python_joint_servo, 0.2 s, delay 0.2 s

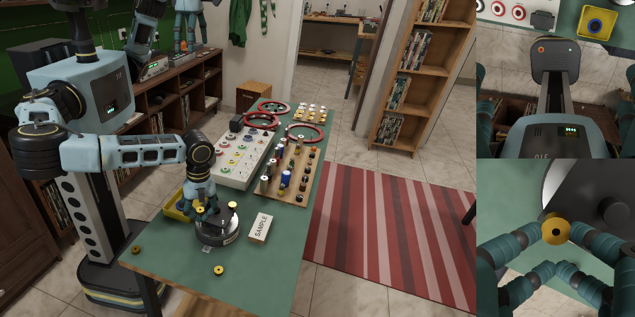R joints 102 54 -109 93 -84 80 -168, 509 -285 117, 0 0 -100, 91 42 0, 18, tips 19 -17 131, 19 17 131, -19 6 127, -19 -7 127. L joints 154 -6 -128 46 -18 111 -46, 412 0 510, 0 0 -100, 0 -100 0, 112, tips 19 66 131, 19 -66 131, -19 -66 131, -19 66 131. Torso joints 673. Base. Camera 702 -811 680, -14 82 -56, 98 19 3
right.servo_j([1.772, 0.943, -1.902, 1.624, -1.465, 1.400, -2.927])
right.gripper.move(0.018)
right.move_thumb(0.019, -0.017, 0.131)
right.move_index(0.019, 0.017, 0.131)
right.move_middle(-0.019, 0.006, 0.127)
right.move_ring(-0.019, -0.007, 0.127)
left.servo_j([2.682, -0.110, -2.226, 0.806, -0.321, 1.945, -0.807])
left.gripper.move(0.112)
left.move_thumb(0.019, 0.066, 0.131)
left.move_index(0.019, -0.066, 0.131)
left.move_middle(-0.019, -0.066, 0.131)
left.move_ring(-0.019, 0.066, 0.131)
torso.move(0.673)
base.move(0.000, 0.000, 0.000)

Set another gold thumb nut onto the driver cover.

right.servo_j([1.759, 0.944, -1.906, 1.627, -1.474, 1.385, -2.923])
right.gripper.move(0.003)
right.move_thumb(0.019, -0.008, 0.128)
right.move_index(0.021, 0.002, 0.125)
right.move_middle(-0.019, 0.004, 0.126)
right.move_ring(-0.019, -0.005, 0.126)
